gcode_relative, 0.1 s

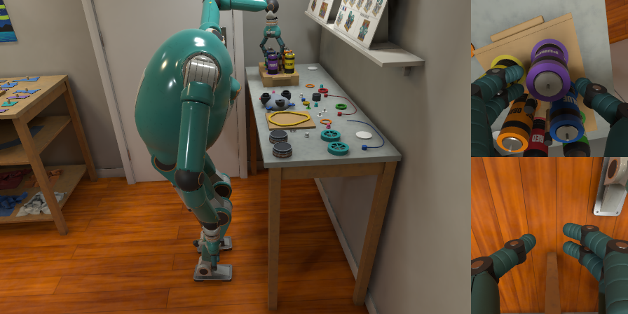R 41 -310 314, -1 -1 -100, -1 100 -1, 30, tips 0 -24 145, 12 23 147, -12 23 147. L 384 484 982, 3 0 -100, -92 39 -3, 57, tips 0 38 145, 12 -36 147, -12 -37 147. Base. Camera 140 -1322 1435, 1 86 -51, 100 -4 -4

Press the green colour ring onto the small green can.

T1 G91 G1 X0.0 Y0.0 Z0.0 A0.0 B0.0 C0.0 S29.2
T2 G91 G1 X0.0 Y0.0 Z0.0 A0.0 B0.0 C0.0 S58.1
